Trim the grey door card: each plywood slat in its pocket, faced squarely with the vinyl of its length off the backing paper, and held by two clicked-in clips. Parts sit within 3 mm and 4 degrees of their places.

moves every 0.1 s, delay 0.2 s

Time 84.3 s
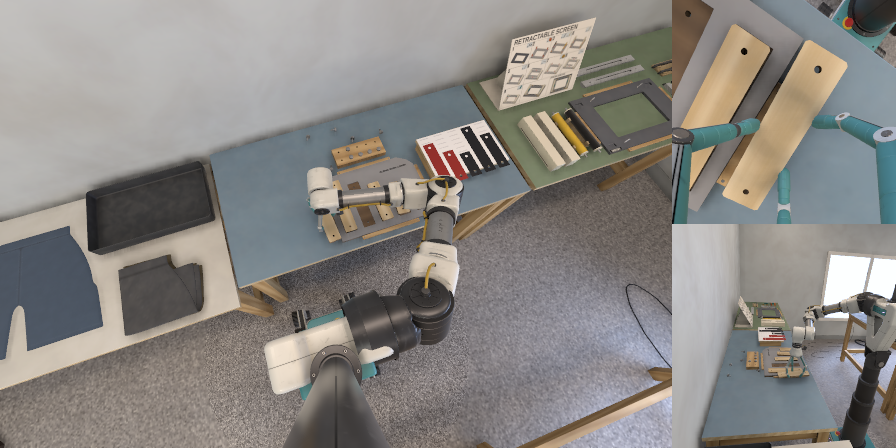C569 R494770367500600500407500464069t500463700i538520699m463521700e583687345

R557498529500502500500
R557499530500502499500
R555500528500502499500
R546508523500502499500
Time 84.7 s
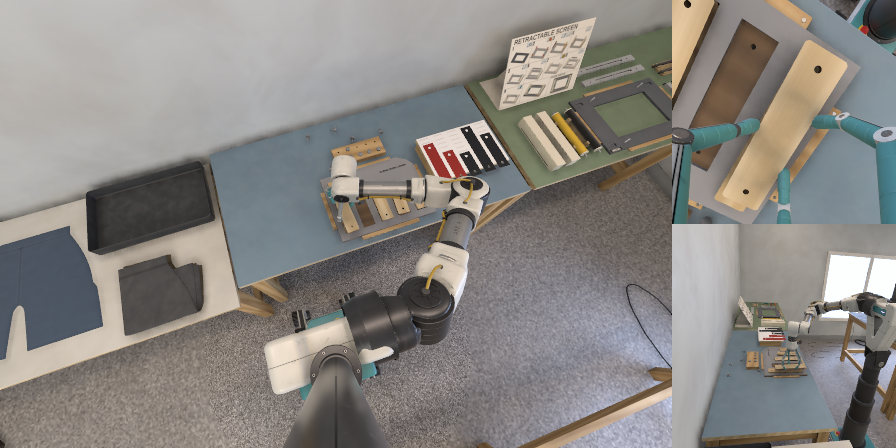C569 R513769377499600500406499467069t500463700i538520699m463521700e596681340

R534516516
R519515509
hold
hold
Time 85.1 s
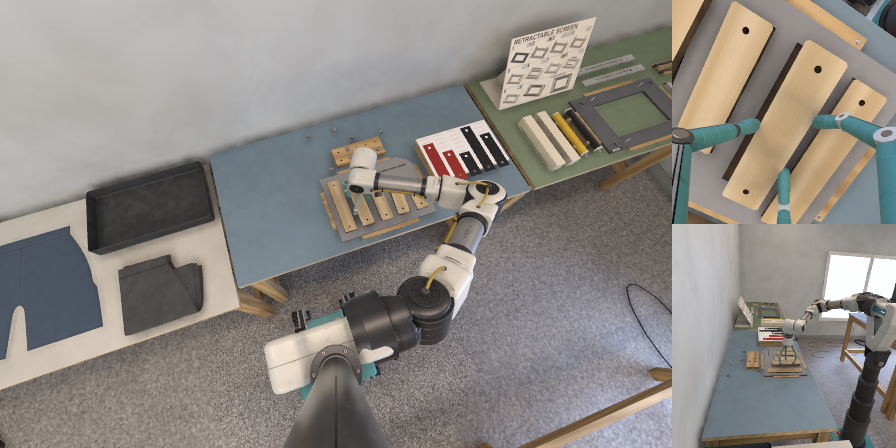C569 R525773383500600499405500468069t500463700i538520699m463521700e601680336

R500499499
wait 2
R499499499500501503500
R499500500500501505500
R499501500
